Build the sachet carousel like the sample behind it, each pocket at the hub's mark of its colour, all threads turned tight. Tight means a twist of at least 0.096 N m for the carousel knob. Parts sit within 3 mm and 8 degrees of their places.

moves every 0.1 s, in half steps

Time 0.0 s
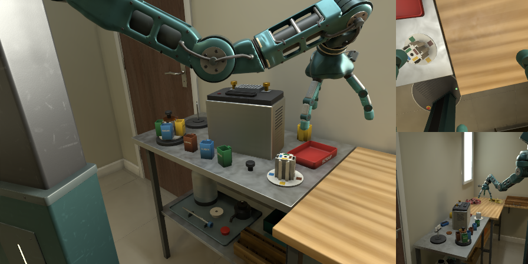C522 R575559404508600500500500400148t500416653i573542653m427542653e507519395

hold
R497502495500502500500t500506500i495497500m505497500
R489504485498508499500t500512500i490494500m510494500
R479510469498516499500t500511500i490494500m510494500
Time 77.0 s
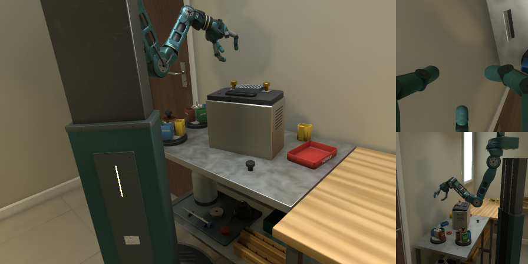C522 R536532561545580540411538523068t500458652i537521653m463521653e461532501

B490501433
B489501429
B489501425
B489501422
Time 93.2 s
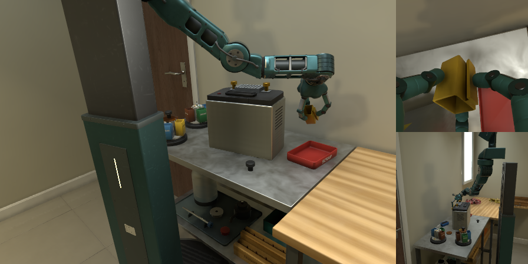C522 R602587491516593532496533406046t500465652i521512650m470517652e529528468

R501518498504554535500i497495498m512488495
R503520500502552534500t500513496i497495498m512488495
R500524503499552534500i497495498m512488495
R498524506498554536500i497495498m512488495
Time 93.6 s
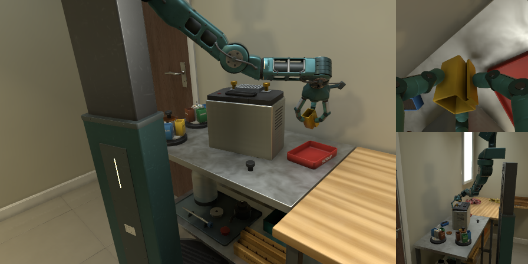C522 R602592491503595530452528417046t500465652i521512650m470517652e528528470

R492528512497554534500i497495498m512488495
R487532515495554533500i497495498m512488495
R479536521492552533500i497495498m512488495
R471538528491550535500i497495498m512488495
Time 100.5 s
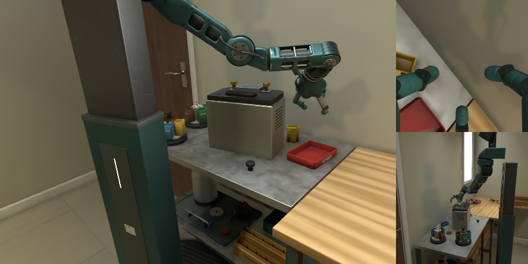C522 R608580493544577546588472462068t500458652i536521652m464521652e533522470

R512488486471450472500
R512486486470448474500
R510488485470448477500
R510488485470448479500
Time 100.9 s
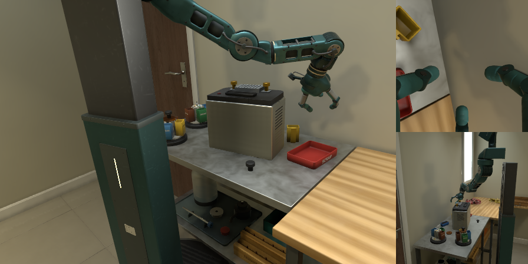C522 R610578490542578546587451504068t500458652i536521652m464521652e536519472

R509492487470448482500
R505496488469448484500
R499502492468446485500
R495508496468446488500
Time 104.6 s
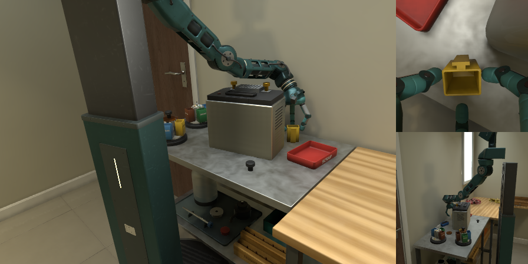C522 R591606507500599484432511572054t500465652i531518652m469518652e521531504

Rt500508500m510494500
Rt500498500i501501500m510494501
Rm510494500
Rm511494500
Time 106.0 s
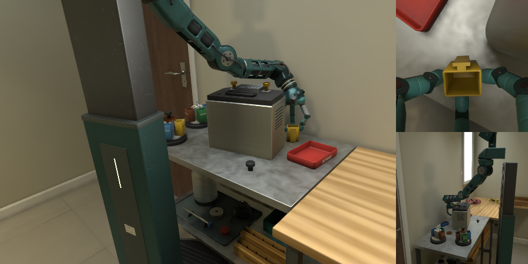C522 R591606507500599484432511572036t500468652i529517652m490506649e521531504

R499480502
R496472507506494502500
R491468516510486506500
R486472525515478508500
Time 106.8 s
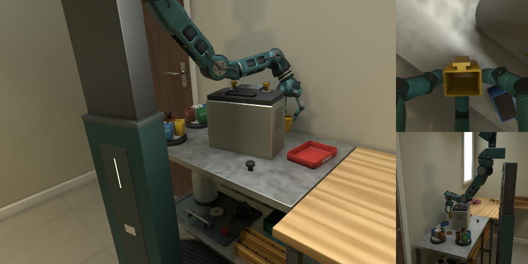C522 R585597517493600502415493553036t500468652i529517652m490506649e513539500

R470486543523470507500
R465484546524470505500i485490495
R458480551523470504500i485490495
R446474559521472503500i485490494
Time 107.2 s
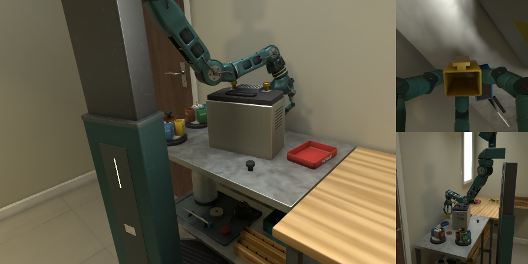C522 R578594527487598517406482530036t500468652i529517653m490506649e508542498

R436464567520476504500i485490494
R431454567512484505500i485490494
R427450566503492503500i486490494
R424448563496500502500i486490494m504498498
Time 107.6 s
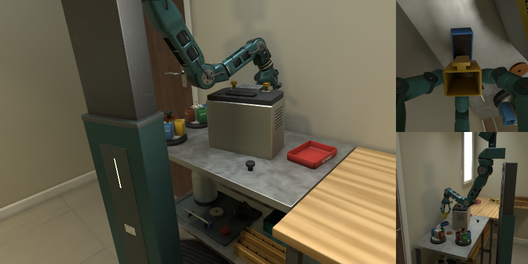C522 R563584541483596523404479516035t500468652i529517652m490506649e501545500

R420448561492504501500i486490494
R421450563489506501500i486490495m504498498
R419456565487508499500i486490495m505498498
R420466571487506497500i486489495m505499498
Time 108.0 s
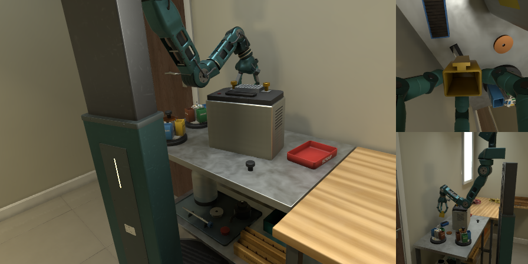C522 R546574555484597516404481522036t500468652i529517652m490506649e496545508

R419476575487502494500i486489495m505499498
R420486579491498492500i486489495m505499498
R420496579494496492500i486489494m505499498
R422506580495492490500i486489494m505499498
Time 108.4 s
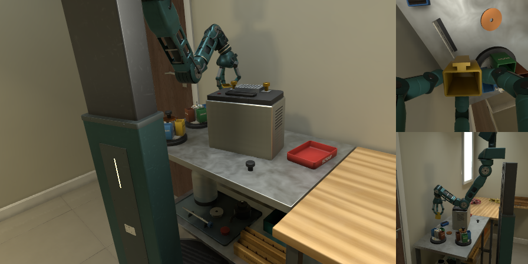C522 R528571571490599509403488523036t500468652i529517653m489506649e488543519

R422512580495490488500i486489494m505499498
R420514579495490488500i486489495m505499498
R417514576494492489500i486489495m505499498
R411514568488494489500i486489495m505499498
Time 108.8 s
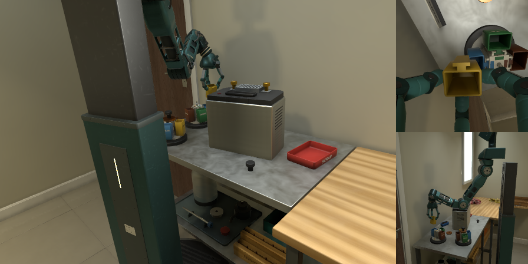C522 R511574588499600504401498516036t500468652i529517653m489506649e479539528

R408514557485494490500i486489494m505499498
R413518536484496488500i486489494m505499498
R423524515481498489500i486489494m504499498
R447522496484500491500i486489495m504499498
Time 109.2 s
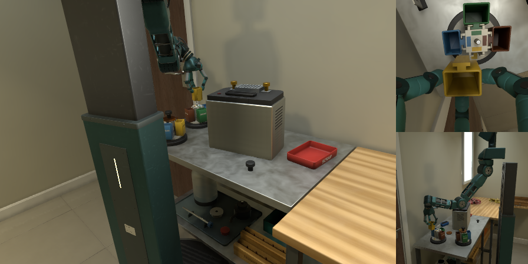C522 R493578596508599491401509513036t500468652i529517652m489506649e469533538

R472516486490500494500i486489495m504499498
R491510489494500498500i486489494m504499498
Ri486489494m504499498
Ri486489494m504499498
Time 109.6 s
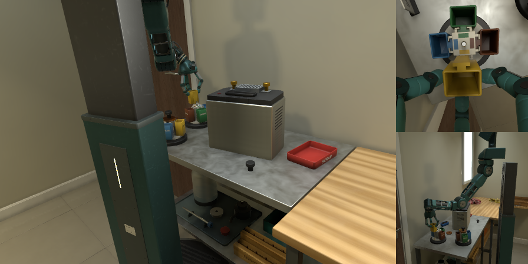C522 R489580594511598486402513513036t500468652i529517652m489506649e466532539

Ri486489494m504499498
Ri486489494m504499498
R496500499502498501500i486489494m504499498
R493504499503498500500i486489494m504499498
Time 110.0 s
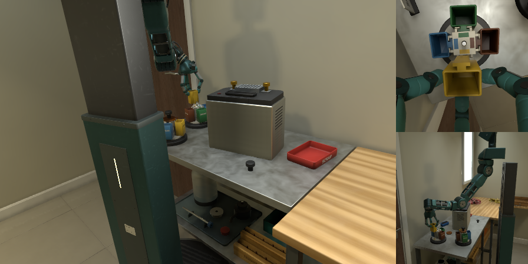C522 R489580594510598486401512512036t500468652i529517652m489506649e466532538

R496506499503498500500i486489495m504499499
R500508500i486489495m504499499
R500510500i486489494m504499498
R500510500i486488494m504499498
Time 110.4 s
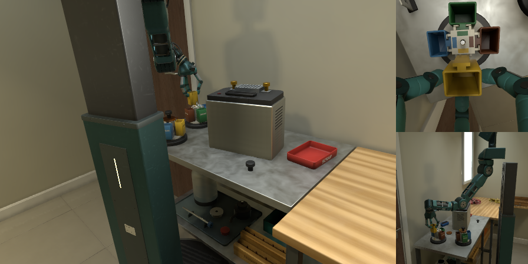C522 R488582594511599487401512512036t500468652i529517653m489506649e466533537

R500508500i486488494m504499498
R500508500i486488494m504500498
Ri486488494m504500498
Ri486488494m504500498
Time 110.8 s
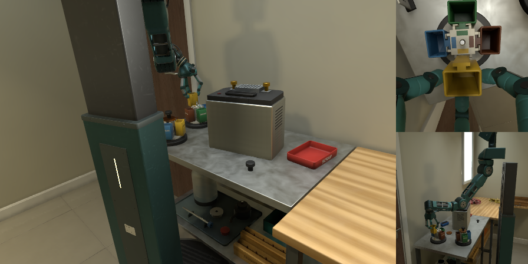C522 R488584594511599487401512511036t500468652i529517652m489506649e466533537

Ri486488495m504500499
Ri486488495m504500499
R500502500i486488495m504500499
R500508500i486488494m504500498
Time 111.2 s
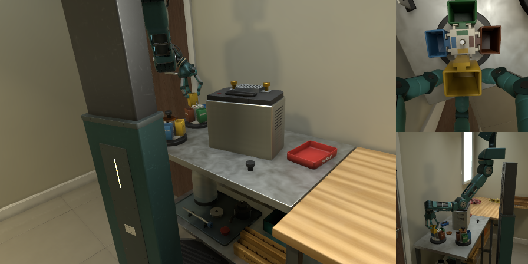C522 R488584594511599487401512511036t500468652i529517653m489506649e466533537

R501518498i486488494m504500498
R501530498i486488494m504500498
R500540500i486488494m504500498
R500544500i486488494m504500499
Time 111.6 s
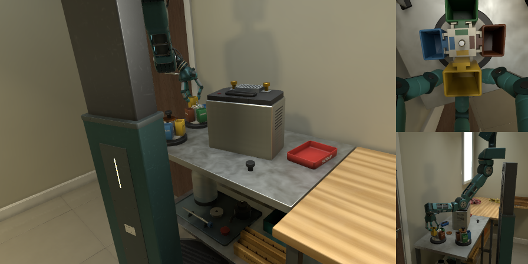C522 R488590594511599487401512511036t500468652i529517653m489506649e466533537

R500542500i487488494m503500499
R498536499i487488494m503500499
R500528500i487488494m504500498
R500520500i487488494m504500498
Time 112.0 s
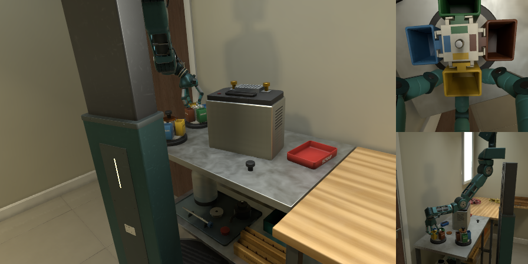C522 R488598594511599487401512511036t500468652i529517653m489506649e466533538

R500512500t501512496i487488495m504500499
Rt501512496i487488494m503500499
Rt501512496i487488494m503500499
Rt501512496i487488495m503500499
Rt501512496i487488495m503500499
Rt500509497i490491496m503500499
Rt500503499i496497499m501500500
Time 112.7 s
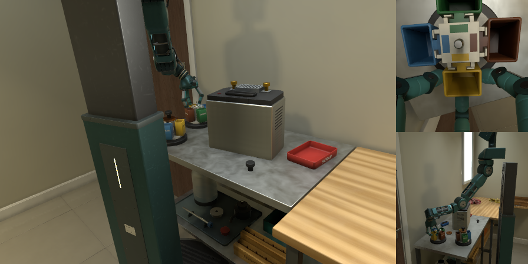C522 R488599594511599487401512511036t500468652i529517652m489506649e466533538

Rt500499500i501500500m499500500
Rt500499500m499501500
Rt500499500i501501500m498501500
Rt500498500i502501500m497502500
Rt500495500i505503500m492504501
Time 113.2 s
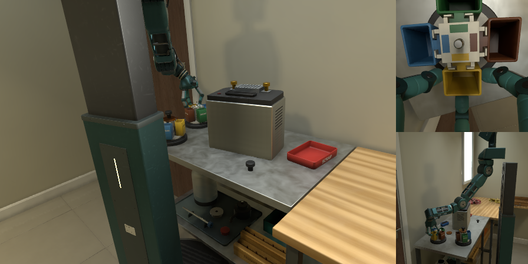C522 R488599594511599487401512511041t500465653i531518653m487507649e466533538

Rt500489500i510505500m481511503
Rt500492500i507504500m479512503
Rt500497500i503502500
Rt500501500i499499500m491505501
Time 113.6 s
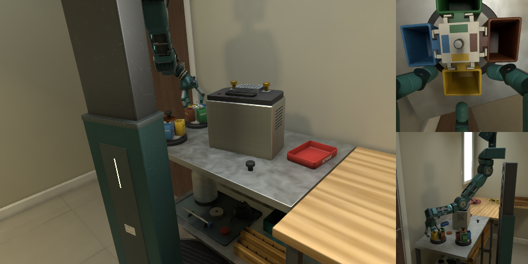C522 R488599594511599487401512511068t500456653i539522653m468519652e466533538

Ri498499500m496502500
hold
hold
R500492500
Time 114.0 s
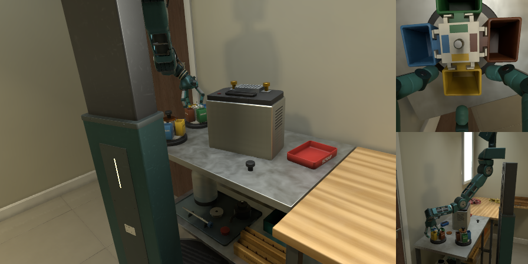C522 R488599594511599487401512511069t500457653i537522653m464521652e466533538

R500482500
R500472500
R500464500
R500468500
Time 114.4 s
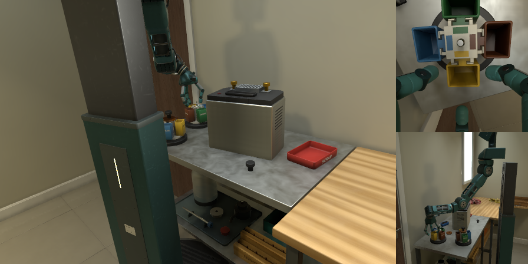C522 R488593594511599488401512512069t500457653i537522653m464521652e466533537

R500478500
R500490500
R500496500
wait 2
Rm499500500
Rt500494501i505503501m494503501
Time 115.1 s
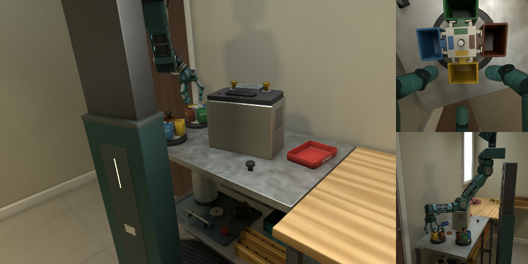C522 R488591594511599487401512511069t500457653i537522653m464521652e466533537

Rt500481503i516509503m483510503
Rt500468502i528516502m475514502
Rt500469499i529517498m470517498
Ri520512496
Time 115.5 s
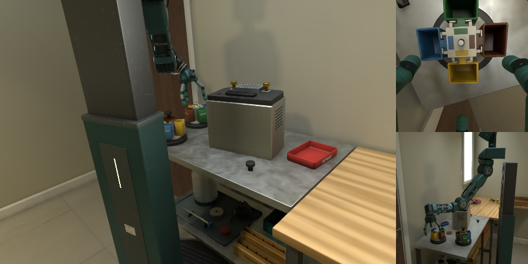C522 R488591594511599487401512511128t500426655i563536655m439535655e466533537

Rt500489497i510506497m488507497
Rt500493498
Rm498501500
R501500498t500504500i498499500m502499500
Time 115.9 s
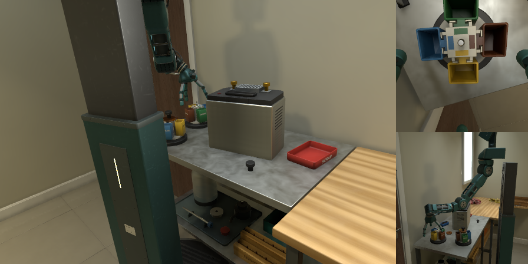C522 R488591594511599487401512511148t500414652i573542652m427542652e466533537

R507496492503502500500t500516500i493496500m508495500
R514490483504506501500t500513500i490494500m511494500
R527484466509508502500t500509500i490494500m510494500
R541484450513512501500t500505500i490494500m510494500
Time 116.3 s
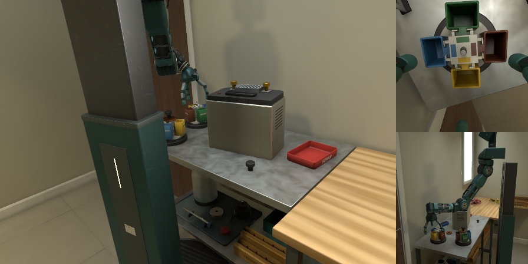C522 R491589590509599491402511515127t500429653i563536653m438536653e468537532

R550488440514514499500t500505500i490494500m510494500
R554492435514514499500t500505500i490494500m510494500
R554496435513516501500t500506500i490494500m510494500
R552500437510516501500t500507500i490494500m510494500
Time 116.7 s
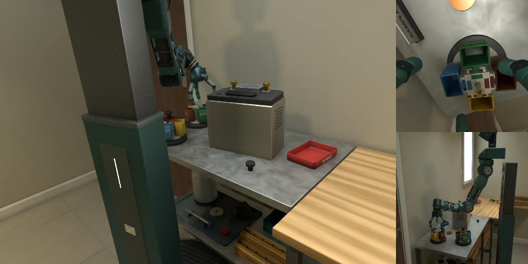C522 R502587577509600501404508527104t500436653i551529653m450529653e472546518

R551510438507520501500t500508500i490494500m510494500
R547522437506524500500t500508499i490494498m510494497
R537536439502526501500t500509499i490494493m510494492
R527550444500524503500t500509500i491495491m507496493
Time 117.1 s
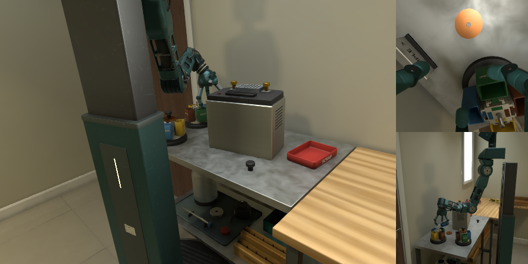C522 R512591564508600504410506543077t500446652i538522650m463521649e474550508

R516558448499522504500t500510500i495497494m505497494
R508562448496518505500t500512494i498499497m502499497
R498562451496512507500t500507495m501499499
R493556454498508509500t500503501i495497498m505497498
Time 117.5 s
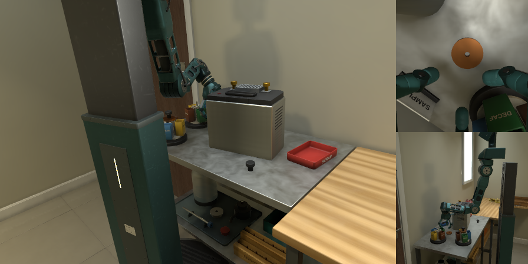C522 R514604553504600501416503554060t500460648i532519644m468519644e474552500

R492542464499504507500t500502497i500500499m500500499
R494528476499500504500t500504498i499499500m501499500
R496514489t500507496i496498499m504498499
R498504496499500502500t500501496i502501500m498501500
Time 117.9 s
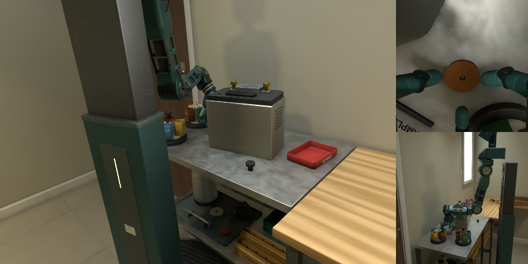C522 R513611547500600500417500556054t500464646i530517643m470517643e473553496

Rt500499497
Rm496502501
R500500500
R500508500
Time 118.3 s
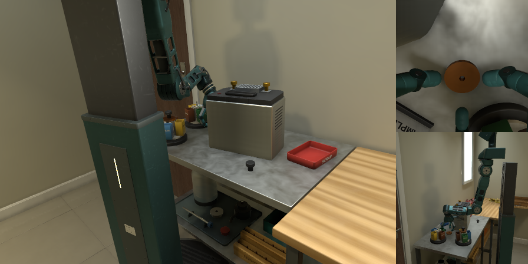C522 R513611547500600500417500556058t500463643i532519643m468519643e473553496

R500518500
R500528500
R500536500
R500530500
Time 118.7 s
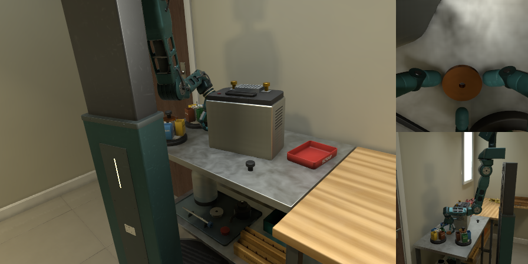C522 R513617547500600500417500556058t500462643i532519643m468519643e473553496

R499520502
R499510502
R500506500t500502498i498499497m502499497
R500508500t500503498i498499500m501499500
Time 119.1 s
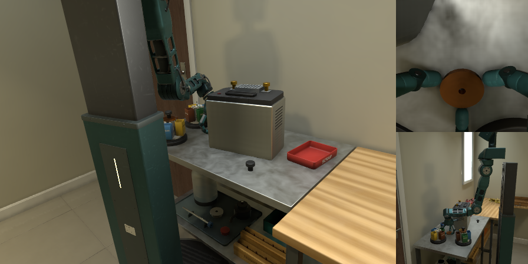C522 R513619547500600500417500556057t500463642i532518642m468518643e473553496

R500510500t500505498i495497499m504497499
Rt500505498i494497499m505497499
R498510499
hold
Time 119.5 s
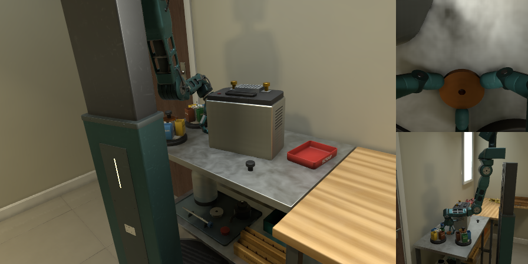C522 R513620548500600501417500556050t500467640i529517640m471517641e473553497

hold
R500500497
R500490500
R503470508498500499500
R506448521497500495500
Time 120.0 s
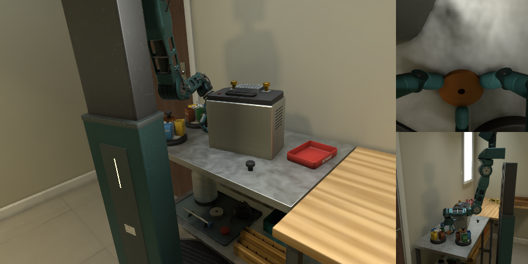C522 R513617548500600500417500556047t500468640i527516641m473516641e474553497

R513436543494500492500i498499499m502499499
R519430564491500489500
R519430572489494491500t500497500i504502498m497502498
R510454546t500498500i504502500m497502500
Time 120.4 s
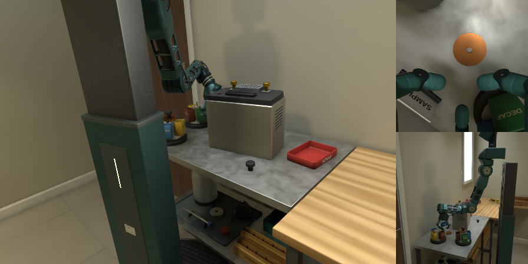C522 R516603560507600494416509554044t500468639i526515640m474515640e477549510

R502484515t500501498i499500498m501500498
Rt500501497i499500497m501500497
Rt500501498i499499499m501500499
R500498497t500499500i502501500m498501500
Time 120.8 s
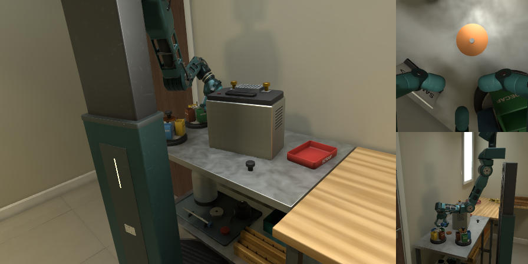C522 R517600561507600494416510553045t500469637i527515637m473515637e477548512

R497496492504500501500t500500499i501500499m499500499
R492496482506502502500t500497503i504502503m496502503
R488504463509504505500t500495507i505503506m495503506
R487516451509504508500t500495506
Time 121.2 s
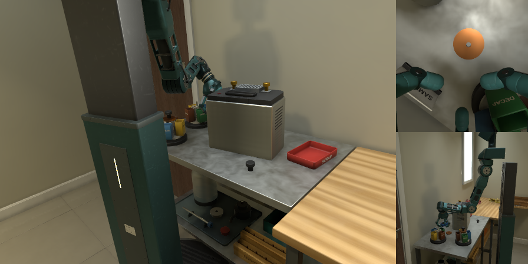C522 R515600558505600498416506555053t500465640i530518640m470518640e476551506

R489538448506504508500
R496550456502502507500t500497502
R497544470t500499501
R498530485500498503500t500501500
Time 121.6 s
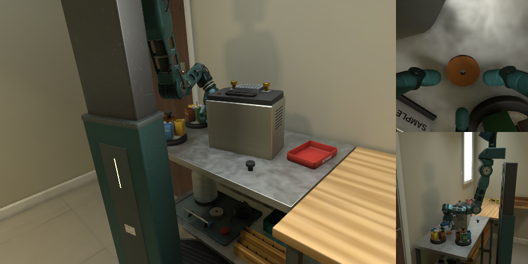C522 R513609548500600500417500556059t500462644i533519643m467519643e474553497

R499514492t500501499
hold
hold
hold
